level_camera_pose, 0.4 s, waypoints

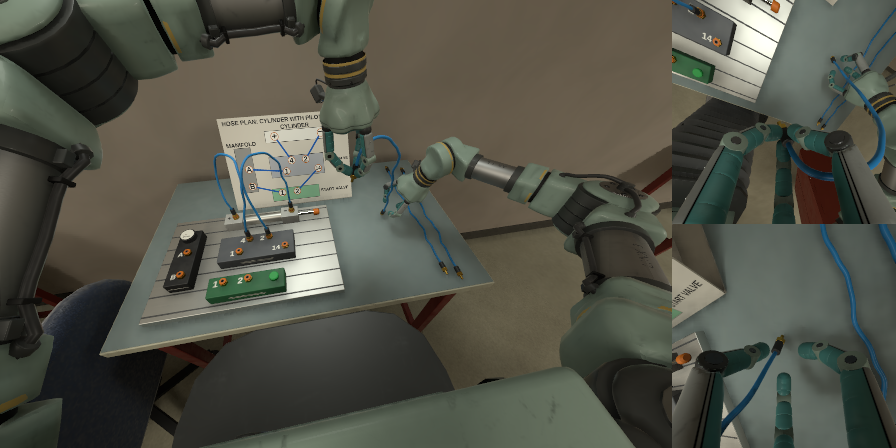R 185 510 534, -32 91 25, 67 41 -62, 38, tips 0 -27 146, 23 13 146, -23 13 146. L 35 251 370, 14 99 1, 41 -7 91, 8, tips 0 13 146, 9 -5 146, -10 -6 146. Base. Head -10 48. Camera 574, 0 75 67, 100 0 0
R546628384468591525567541438038t500500500i500500500m500500500 L509563343514599501541493591008t500500500i500500500m500500500 B500500500 E500500

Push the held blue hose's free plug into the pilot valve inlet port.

R541635385469592525568540438025t500506498i493496498m507496498 L509563343514599501541493591000t500485492i481510487m519512487 B501500500 E499500
